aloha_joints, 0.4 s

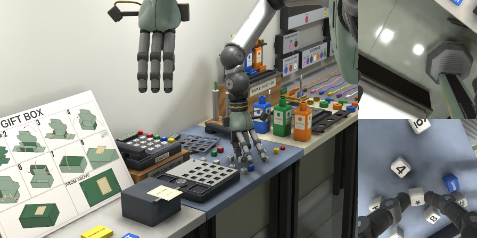R joints 81 56 -122 112 -51 -11 19, 375 -272 35, -6 12 -99, -52 84 13, 15, tips 0 -17 145, 23 101 131, 0 15 146, -23 101 130. L joints -18 138 21 102 -73 43 -145, 480 411 472, 0 0 -100, 0 -100 0, 126, tips 0 76 145, 23 -74 147, 0 -74 147, -23 -74 147. Torso joints 821. Base. Camera 262 1490 743, 16 -94 -31, -99 -16 -3
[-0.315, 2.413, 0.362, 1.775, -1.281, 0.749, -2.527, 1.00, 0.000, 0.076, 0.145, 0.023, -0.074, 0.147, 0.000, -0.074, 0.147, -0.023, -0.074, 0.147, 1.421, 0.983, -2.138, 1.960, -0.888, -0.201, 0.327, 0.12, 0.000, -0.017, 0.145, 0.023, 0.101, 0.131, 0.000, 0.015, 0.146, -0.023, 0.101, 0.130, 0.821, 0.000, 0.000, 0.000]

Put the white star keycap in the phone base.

[-0.317, 2.414, 0.362, 1.774, -1.280, 0.749, -2.527, 1.00, 0.000, 0.076, 0.145, 0.023, -0.074, 0.147, 0.000, -0.074, 0.147, -0.023, -0.074, 0.147, 1.439, 0.820, -2.016, 2.007, -0.982, -0.235, 0.977, 0.00, 0.000, -0.014, 0.144, 0.023, 0.094, 0.136, 0.000, 0.010, 0.145, -0.023, 0.094, 0.136, 0.821, 0.000, 0.000, 0.000]
